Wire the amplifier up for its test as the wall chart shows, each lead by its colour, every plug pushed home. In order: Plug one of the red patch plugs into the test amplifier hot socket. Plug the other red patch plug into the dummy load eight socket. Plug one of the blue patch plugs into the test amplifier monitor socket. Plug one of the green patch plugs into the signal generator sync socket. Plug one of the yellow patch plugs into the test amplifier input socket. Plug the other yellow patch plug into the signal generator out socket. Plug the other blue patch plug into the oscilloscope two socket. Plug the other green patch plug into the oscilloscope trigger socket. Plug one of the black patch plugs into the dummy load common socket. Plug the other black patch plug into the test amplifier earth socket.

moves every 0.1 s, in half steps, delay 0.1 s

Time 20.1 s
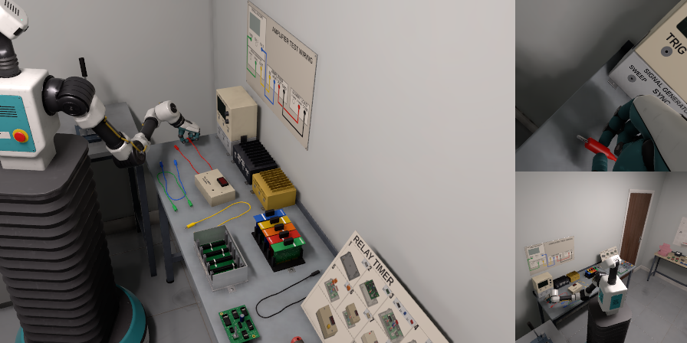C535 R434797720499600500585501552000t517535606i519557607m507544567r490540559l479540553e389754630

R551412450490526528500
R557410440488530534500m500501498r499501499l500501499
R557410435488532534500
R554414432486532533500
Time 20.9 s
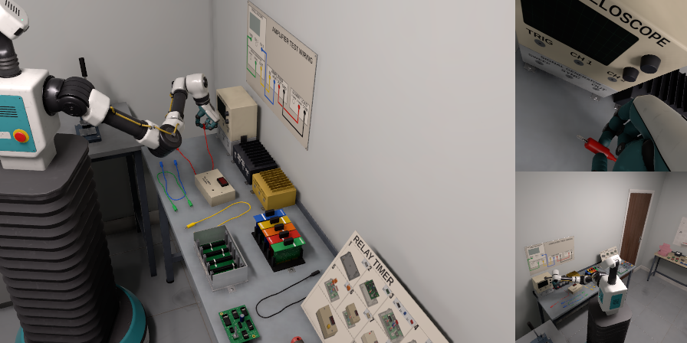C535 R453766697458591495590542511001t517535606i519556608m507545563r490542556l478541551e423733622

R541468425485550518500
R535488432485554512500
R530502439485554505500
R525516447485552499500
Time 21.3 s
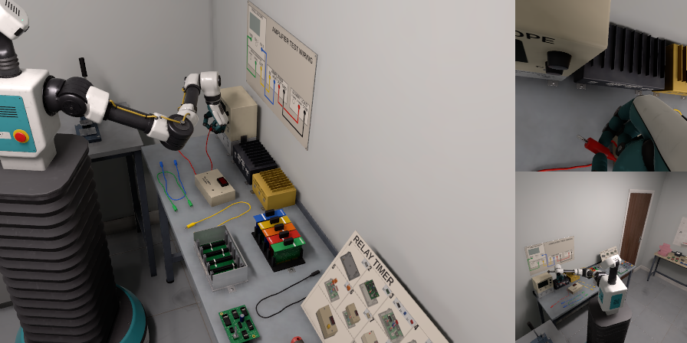C535 R460761684448586503583551477001t517535606i519556608m507545563r490542556l478541551e436718612

R524526451487552493500
R522534457487550489500
R523540459488548485500
R525550460488548481500
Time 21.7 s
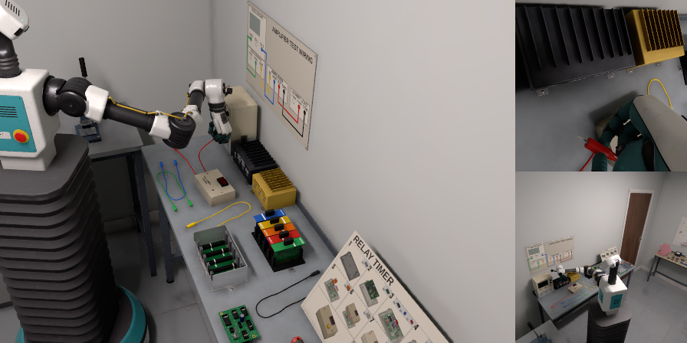C535 R465767675455588512572544446001t517535606i519556608m507545563r490542556l478541551e439712606

R528558457487552476500
R531564456488552474500
R534568457488550473500
R533568461490544473500
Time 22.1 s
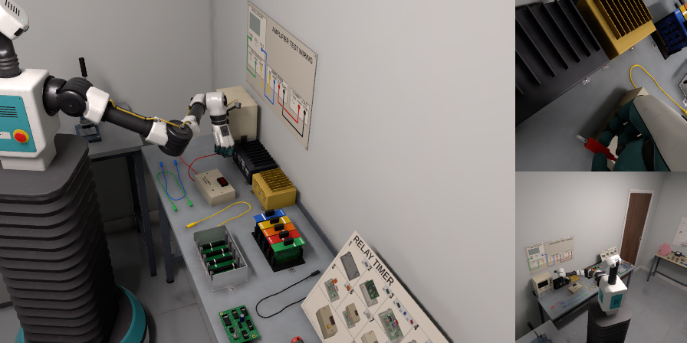C535 R472779668474595517555529422001t517535606i519556608m507545563r490542556l478541551e436719605

R532564469492538476500
R531556479494528481500
R527548490496518488500
R520536498
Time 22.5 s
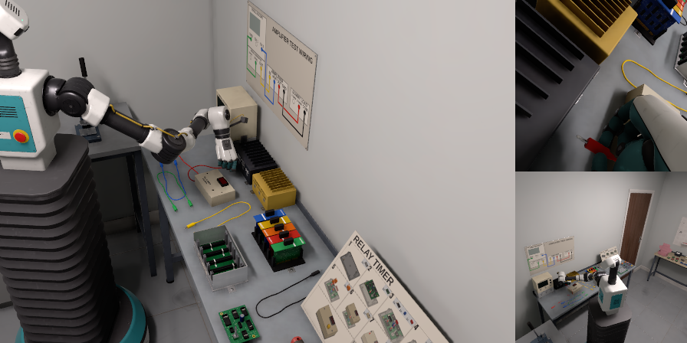C535 R480792662491598516538518409001t517535606i519556608m507545563r490542556l478541551e429730609

R511522504
R503510503
hold
R496496499501500498500
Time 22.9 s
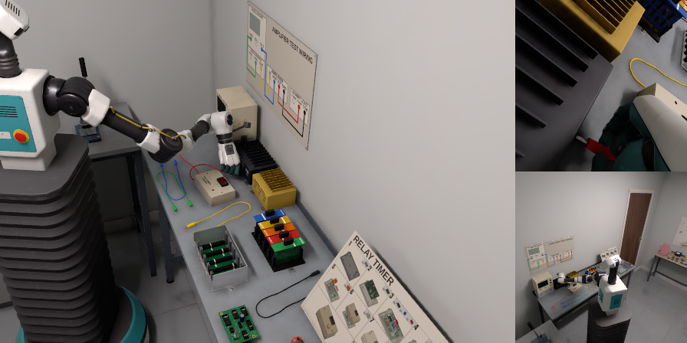C535 R482796663493598516537517409001t517535606i519556608m507545563r490542556l478541551e425734615

hold
hold
R498496499
R500496500501502498500
R503494503501504496500
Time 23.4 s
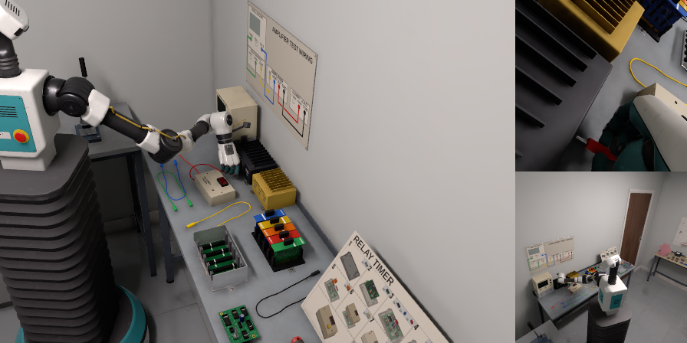C535 R482796663493599516537517409001t517535606i519556608m507545563r490542556l478541551e425734615

R505494504502506494500
R507494505503506492500
R509494503503506492500
R509494503
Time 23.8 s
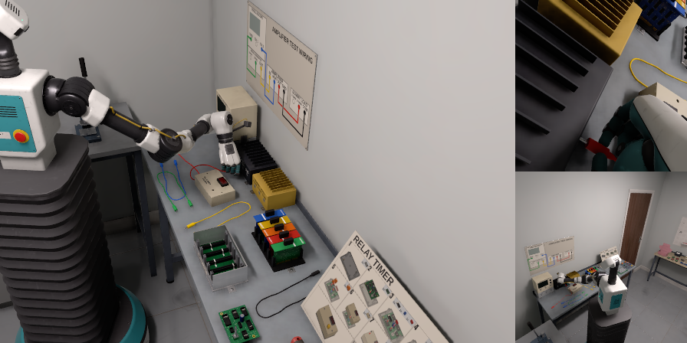C535 R484796664498598517534517408001t517535606i519556608m507545563r490542556l478541551e425734616

R508496503
R506496502
R504496501
hold
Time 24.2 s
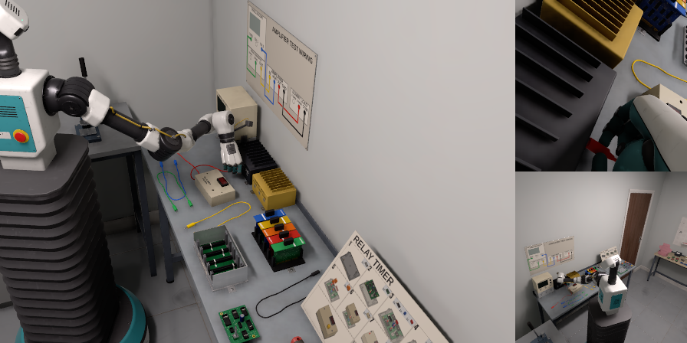C535 R486796664499598518533517407001t517535606i519557608m507545563r490542556l478541551e424734618

hold
R501494503t502508497i502491495r500501500
R505494504t502514493i503486491m500500501
R507494505t503519489i504482487
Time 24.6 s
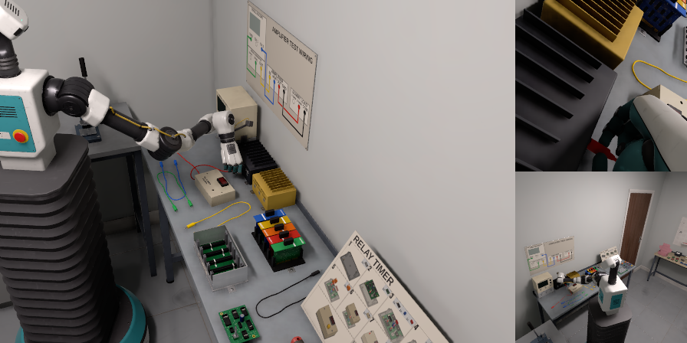C535 R486796664499598518533517407001t517535606i519556608m507545563r490542556l478541551e424734618

R509494505
R513494507t504519490i504481487m500500499
R514494509t504518490
R513494511
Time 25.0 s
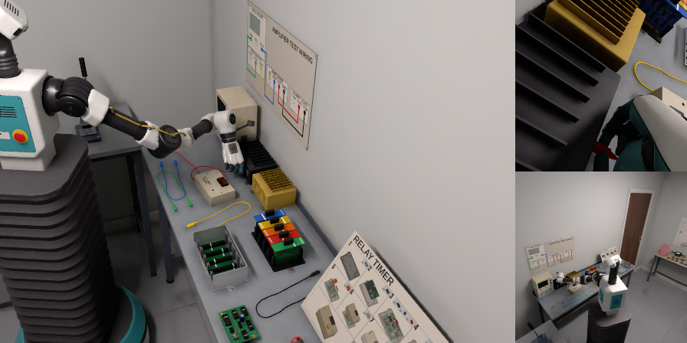C535 R488796665499598518533517407000t516536605i519556608m507545563r490543556l478541551e424733621

R515492512
R517492512
R517492512t505518489i504481488
R517492512
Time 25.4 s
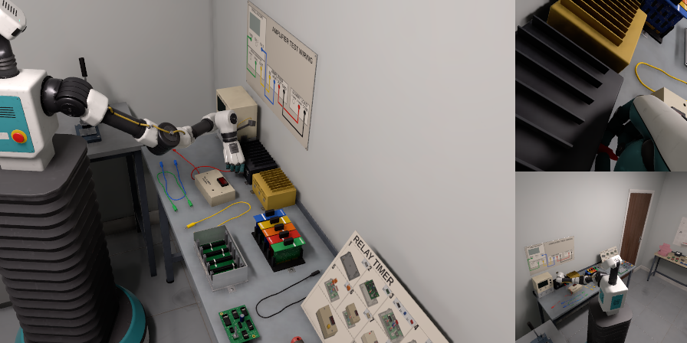C535 R488796665499598518533517407000t515537605i518557608m507545563r490543556l478541551e423733625

hold
R512492513
hold
hold
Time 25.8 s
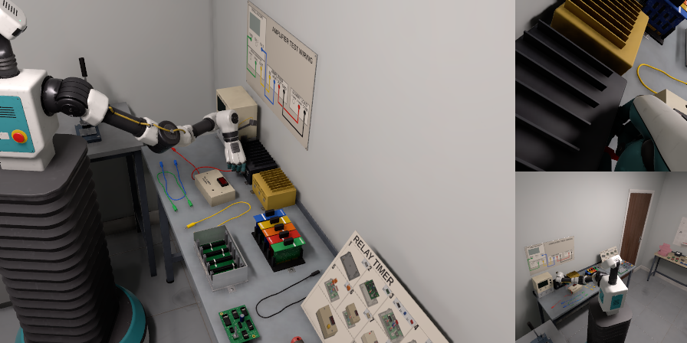C535 R490796666499598518532517407000t513537605i518557608m507545563r490543556l478541551e423732627

R501494503t505514493i503485491
R496496499t502505498i501494498
R494496498t500499500i500501500
R492496497
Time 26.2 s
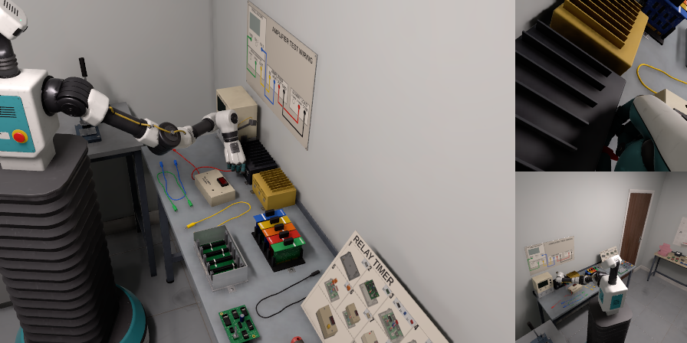C535 R490795666500598518533517407000t513536606i518557609m507545563r490543556l478541551e423732625

R492490497t500498500i500502499
R491480495t500500499i500499500
R489462490t500492500i499508500m500500502r500499501l500499501
R481448487502498501500t502493502i499508499m500499506r500498504l500499504
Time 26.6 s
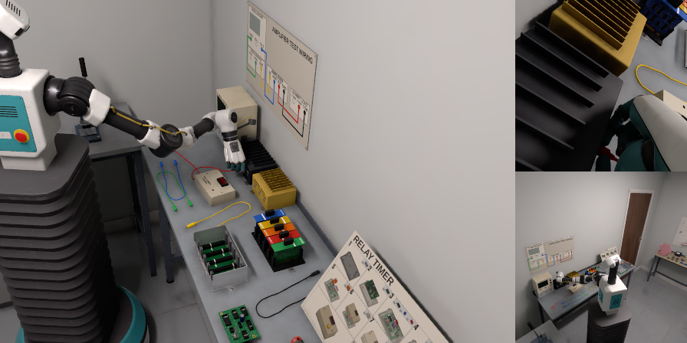C535 R489794665499598518533517407002t513535605i518559609m507545563r490543556l478541551e424732622

R469440491505494504500t503495501i499506499r500499504l500499503
R455442501507488509500m500500506r500499503l501499506
R447456519513478517500t502500500m500500506r500499505
R443476535517468523500r500499505l501499504
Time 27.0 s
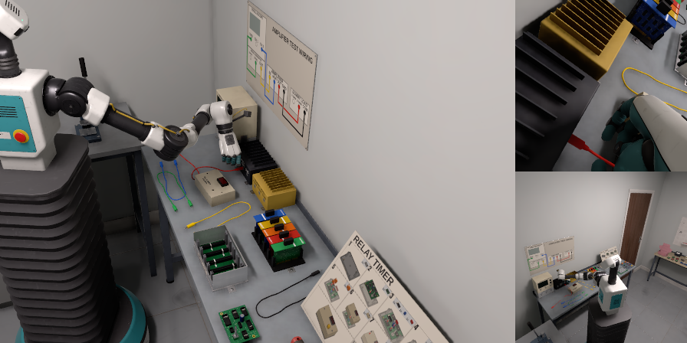C535 R483784665495598521537521410012t516528606i517567608m507544570r490541561l478540557e431727610

R438486548524464530500
R435486553527462533500r500500502
R431480550529464532500m500500501
R428474547531468532500
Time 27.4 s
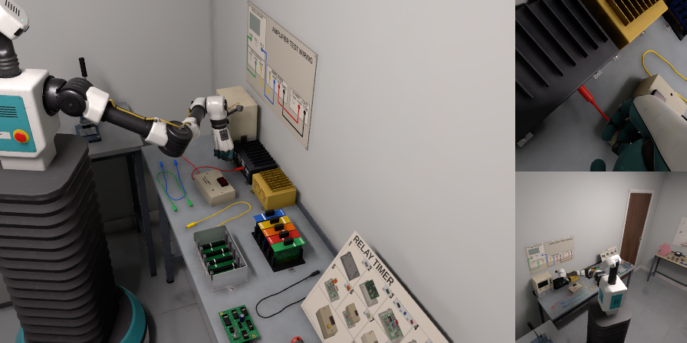C535 R470781674471590532551542425012t517528607i517567608m507543573r490540566l479539559e436719604

R420466546531472532500
R413460548533474533500
R407458552537476532500
R406460556541478529500
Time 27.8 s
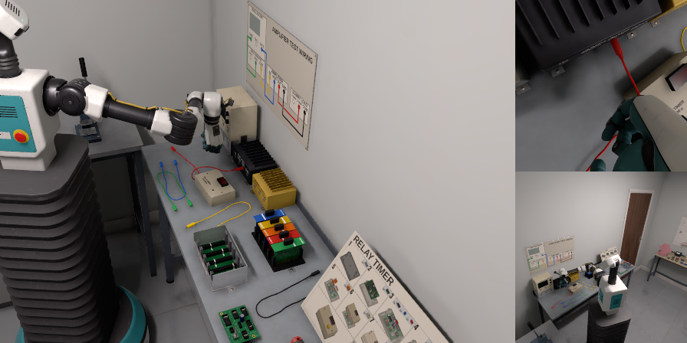C535 R454775683447574541552567446012t517528607i517567608m507543574r490540566l479539559e442705600

R411468560541480523500
R417480562542482513500
R422492564545486503500
R427502563549488492500
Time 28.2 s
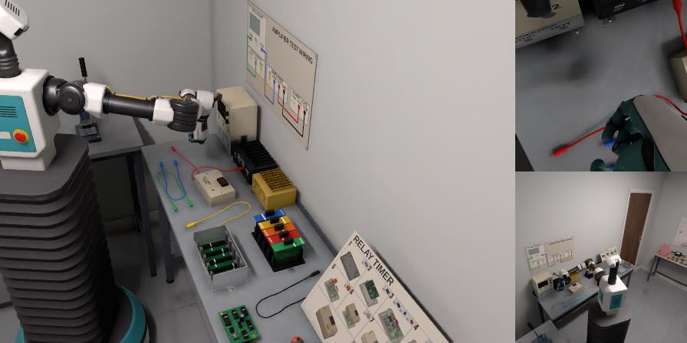C535 R437769695433554551548584473012t517528607i517567608m507543574r490540566l479539559e444694600

R433508557550490484500
R440512549548492477500
R448518539546494472500
R453522532544496465500
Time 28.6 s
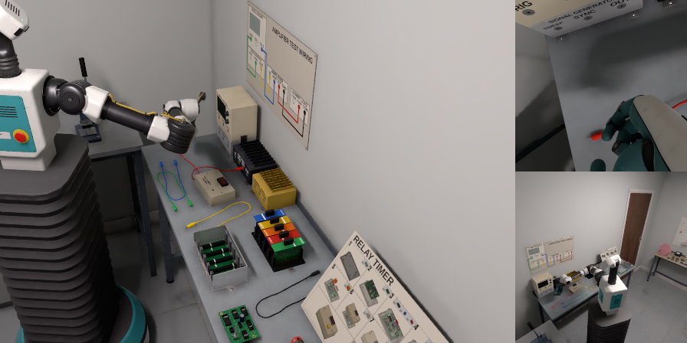C535 R425771706434544561558582504012t517528607i517567608m507543574r490540566l479539559e440711595

R457526525540496459500
R461528520533494454500
R470530513523490453500
R478530509510486453500
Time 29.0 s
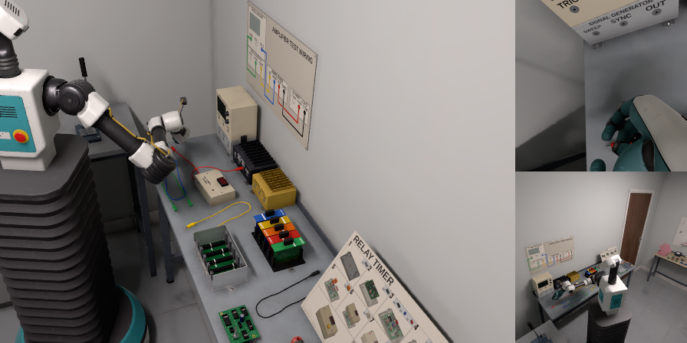C535 R418775710442543569574563523012t517528607i517567608m507543574r490540566l479539559e422737590

R487530506498482453500
R492532504488480451500
R497528497481480453500
R494526492478480454500
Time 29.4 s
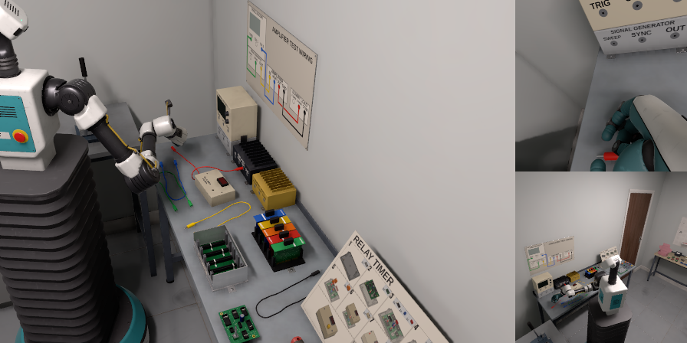C535 R416783711452563561587535534012t517528607i517567608m507543574r490540566l479539559e408750592

R495524485474480455500
R492524480474482455500
R492520476474484455500
R492518476477486458500
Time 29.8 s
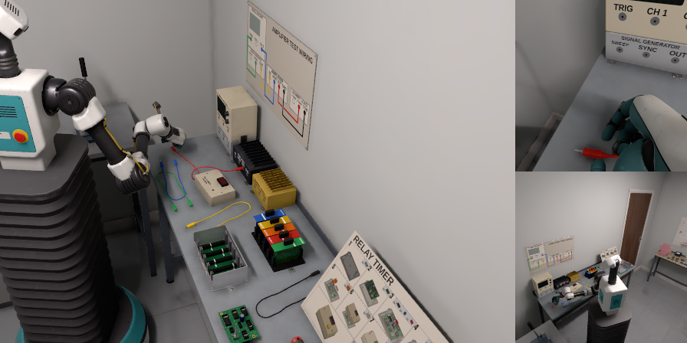C535 R416789707467584543590514541012t517528607i517567608m507543574r490540566l479539559e399755596

R494512481480488465500
R494508487487492476500
R496504492494496487500
hold
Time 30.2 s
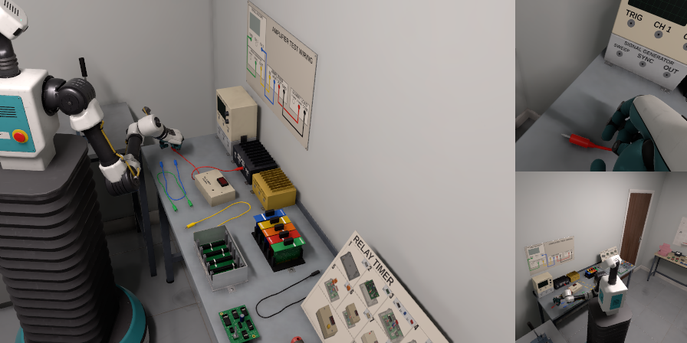C535 R415792703483593531588500547012t517528607i517567608m507543574r490540566l479539559e389759597

hold
hold
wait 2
R500506511498498499500t501501499i500499499
R505516523498494499500t501504499i501496499m500500498r500500499l500500499
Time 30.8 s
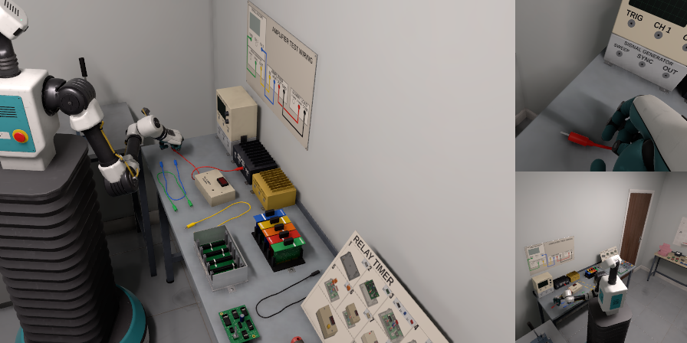C535 R415792703484594531588500547012t517528607i517567608m507543574r490540566l479539559e389760597

R509530535497492501500t500501500i500499500m499500500r500501500l500500501
R511538540499490502500t500503499i500497499m500500499r500500499l500500499
R507540534500492500500t500499501i500501501m500500501r500500501l500500501
R501536522t500501500i500498500r499500500l500500499
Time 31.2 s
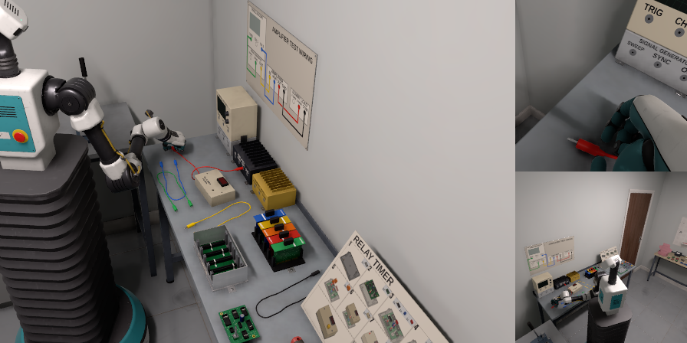C535 R417799709481594529585501552008t517531606i518564607m506543573r490540565l479539559e388760602

R497524509t500498501i500501501r500500501l500500501
R497514503t500502499i500497499m500500499r500500499l500500499
Rt500504500i500496500m500500501r500500501l500500501
R498506499
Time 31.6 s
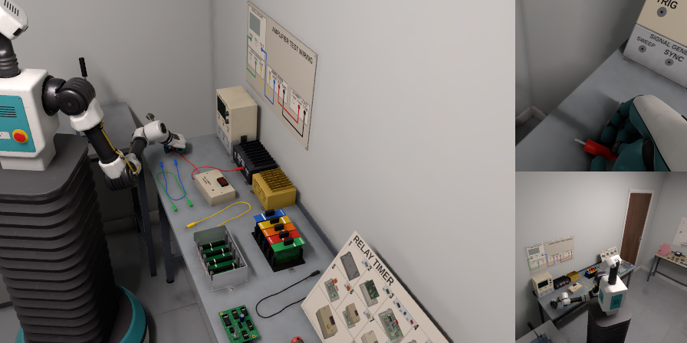C535 R417803711482594529585500553007t517531605i518563607m506543573r490540565l478539559e387760605

Rt500503501i500496501
Ri501496501
Rt500502501
Rt500499500i500500499m500500499r500500499l501500499
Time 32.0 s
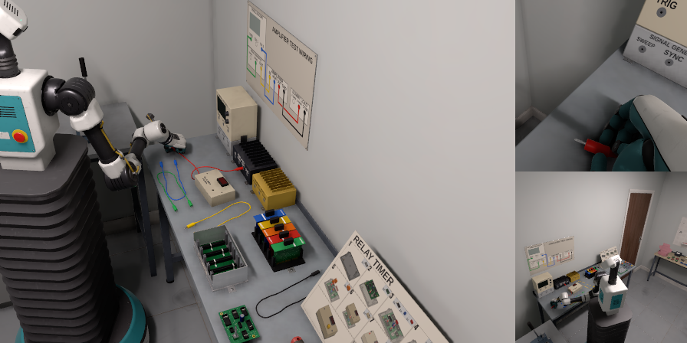C535 R417803711482594529585500553002t518534606i518559607m507543575r490540566l478539560e387760605

Rt500502498i500498498m500500498r500500498l501500498
Rt500504497i500496497m500500497r500500497l501500497
Rm500500497r500500497
Rt500505499i501495499m500500497r500500497l501500497
R496498499m500500497r500500497
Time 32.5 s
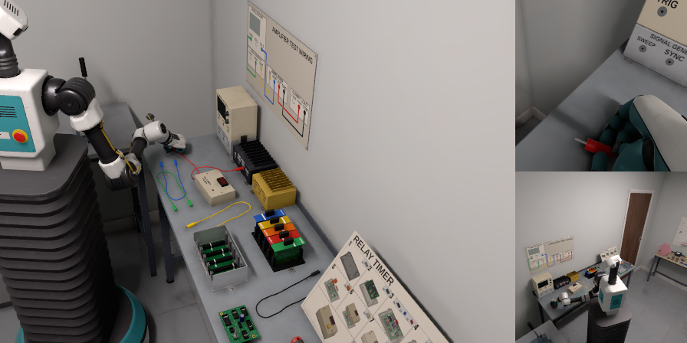C535 R417803712482594529585500553000t518535604i519558606m507543572r490540564l479539557e387760605

R497490497i501495499m500500497r500500497l501500498
R499474497t500505498i501494498m500500497r500500497l500500498
R501452496501502498500i501495498m500500497l500500498
R509430486506508494500t500503499i500497499m500500497r500501497l500500498
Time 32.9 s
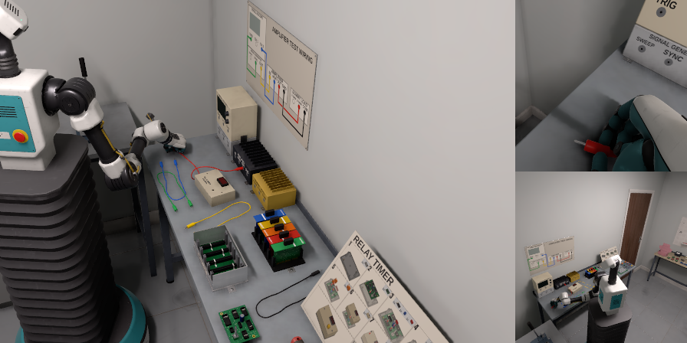C535 R417803711482594529585500553000t518535605i519557607m507543568r490540561l479539555e387760605

R519416471512516489500t501502499r500501498l500501499
R529408453518524485500m500501499r500502499
R537404443523528483500t501503499l500501500
R540408440524530481500t500504498i501496498m500501499l500501499
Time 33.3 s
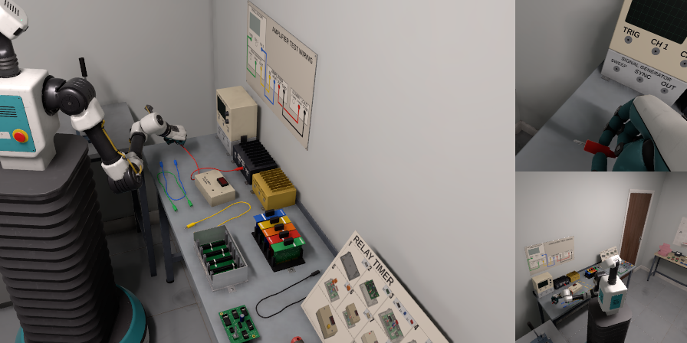C535 R421787707490593537589492544001t518535606i518557607m507544565r490541558l479540553e392759599

R540412442524530479500t500505498r499501499
R537412443524532479500t500506498i501495498m500501498l500501499
R538410441525534477500t501506497i501494497r500501498l500501499
R538410439525534477500t501506497
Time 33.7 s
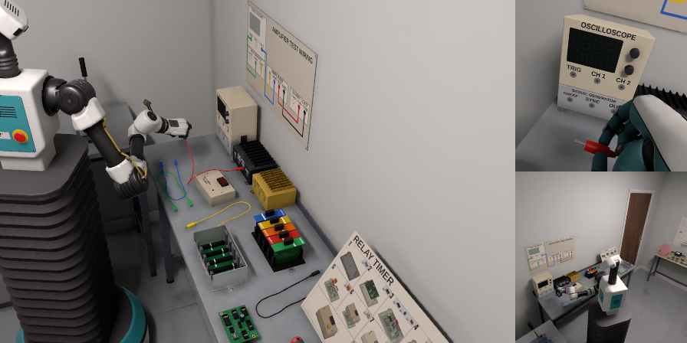C535 R429772697508586550594476526001t518535606i519557607m507545564r490542557l478541552e400753587

R542414436525536477500t501507497i501493497r500501499
R547420434525538477500
R551430433523542476500
R561446430520546479500
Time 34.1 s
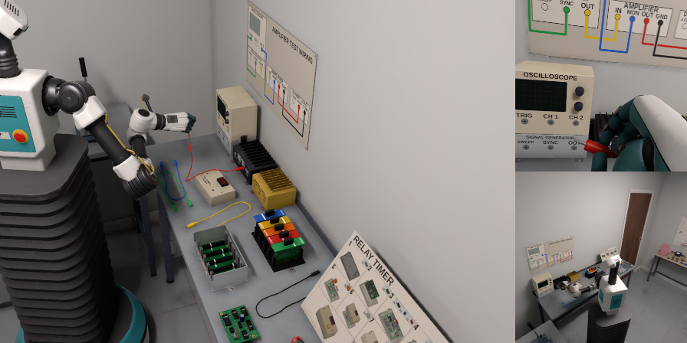C535 R439753683536572559591459495001t518535606i518557608m507545563r490543556l478542551e411745579

R568466428517552483500
R576496429511554487500
R582522431506554494500
R585546434501552503500
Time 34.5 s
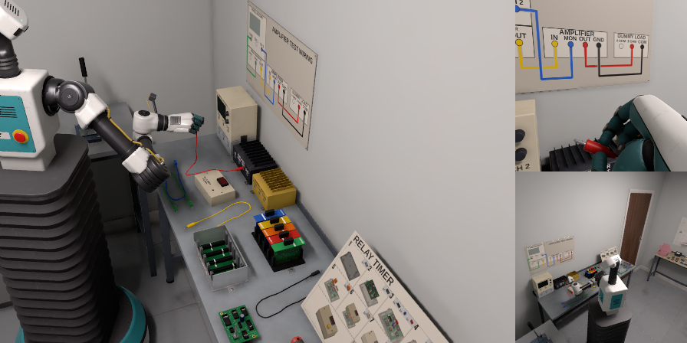C535 R453746669561560552579451463001t518535606i518557608m507545563r490543556l478542551e420735577

R581558438497548508500
R578570441495544513500
R573574443494540517500
R569574442493538521500
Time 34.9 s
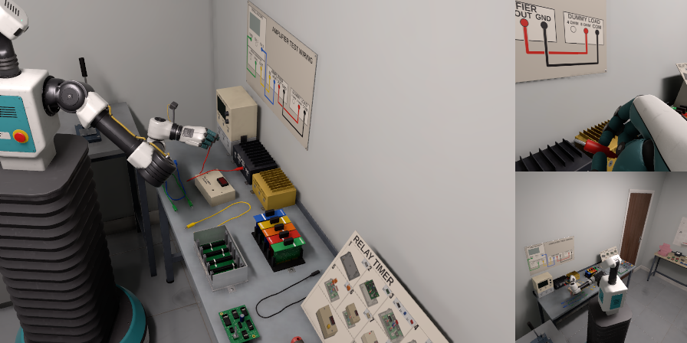C535 R469756656572562531565454440001t518535606i518557608m507545563r490543556l478542551e425731578

R564574438492538523500
R561568437491536525500
R557562435493534525500
R556556431494536528500
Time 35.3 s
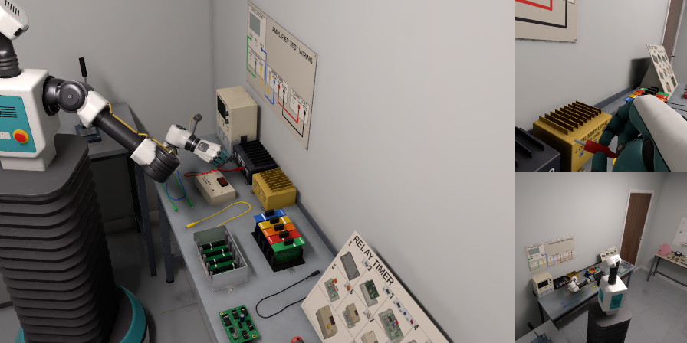C535 R482772643567573511555460427001t518535606i518557608m507545563r490543556l478542551e428728580

R554556424494538530500
R553554423496536530500
R547552426496534528500
R538550446497524520500
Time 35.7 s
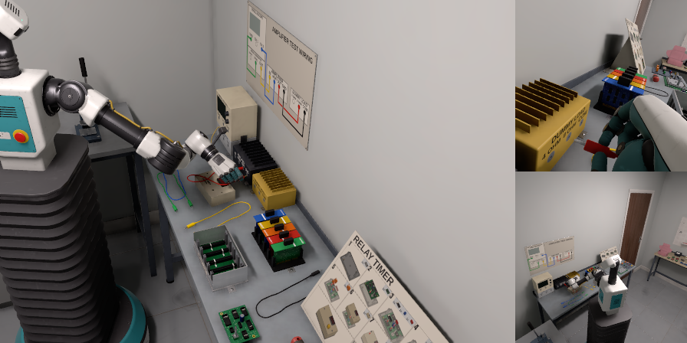C535 R493784628553585493543466416001t518535606i518557608m507545563r490543556l478542551e433721583

R525550466497516514500
R511542487
R503528499499502502500
R499514504500500500500t501506498i501495497
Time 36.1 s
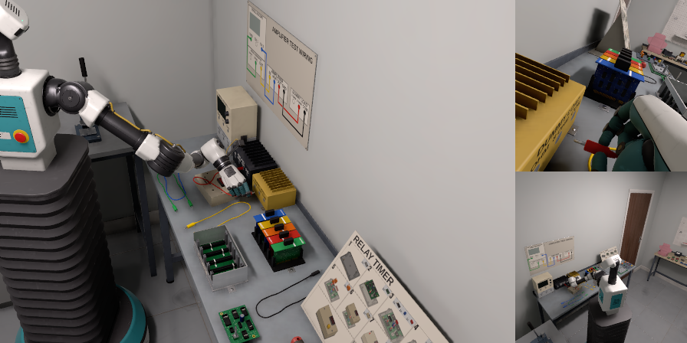C535 R499793620543589486536469412001t518535606i518557608m507545563r490543556l478542551e430727586

Rt501503499i501497498
Rt500503499m500499501r500500501l501500501
Rm500499502r500499502l501499501
Rl501499502
